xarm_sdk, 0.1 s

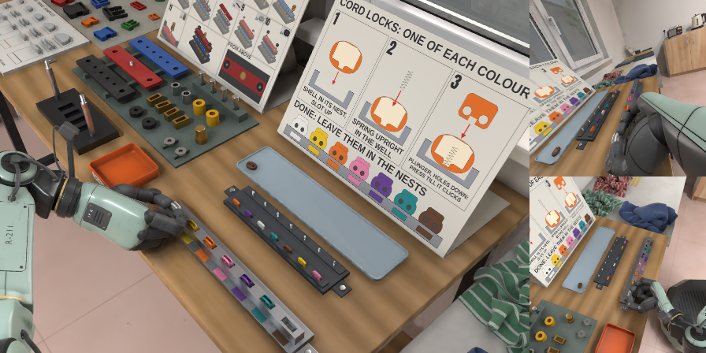R 626 189 31, 78 -29 -56, -34 -94 0, 6, tips 23 38 129, 24 73 131, 8 52 84, -13 49 75. Base. Camera 162 -255 713, 62 36 -70, 49 -87 -1
arm.set_servo_cartesian([626.3, 189.2, 30.7, 179.9, -56.3, -20.0])
arm.set_gripper_position(44)
arm.move_thumb(22.5, 37.5, 129.0)
arm.move_index(23.8, 72.8, 130.8)
arm.move_middle(8.4, 52.3, 83.9)
arm.move_ring(-13.0, 48.9, 74.8)
base.move(0.0, 0.0, 0.0)

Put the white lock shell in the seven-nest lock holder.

arm.set_servo_cartesian([626.5, 189.1, 30.5, 179.8, -56.3, -19.9])
arm.set_gripper_position(24)
arm.move_thumb(22.5, 38.5, 129.0)
arm.move_index(24.0, 71.0, 130.1)
arm.move_middle(8.3, 52.3, 83.8)
arm.move_ring(-13.1, 48.9, 74.7)
base.move(-0.1, 0.0, 0.0)
